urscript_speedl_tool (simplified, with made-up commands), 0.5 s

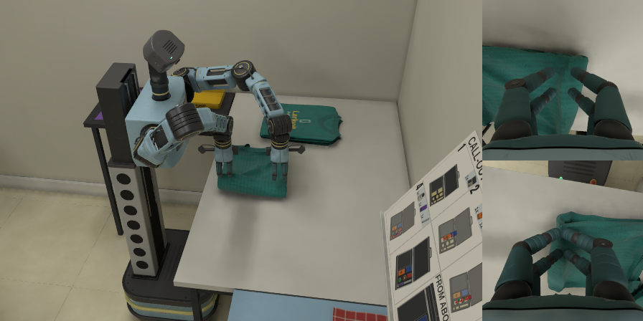R -91 1179 1452, 0 100 0, 1 0 100, 0, tips 19 -9 129, 19 6 128, -19 8 129, -19 -7 129. L 111 1184 1447, 0 100 0, -2 0 -100, 22, tips 19 19 132, 19 -19 131, -19 -17 131, -19 17 131. Base. Camera 1270, -2 61 79, 100 3 0

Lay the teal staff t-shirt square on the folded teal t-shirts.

right: speedl(in_tool([0.000, 0.000, 0.000, 0.00, 0.00, 0.00]), a=5)
right: rq_move(255)
right: set_thumb([0.000, 0.000, 0.000])
right: set_index([0.000, 0.000, 0.000])
right: set_middle([0.000, 0.000, 0.000])
right: set_ring([0.000, 0.000, 0.000])
left: speedl(in_tool([-0.001, 0.000, 0.008, 0.00, 0.00, -0.02]), a=5)
left: rq_move(187)
left: set_thumb([0.000, 0.008, -0.002])
left: set_index([0.000, -0.003, -0.001])
left: set_middle([0.000, -0.010, 0.000])
left: set_ring([0.000, 0.005, 0.000])
set_base([0.000, 0.000, 0.000])
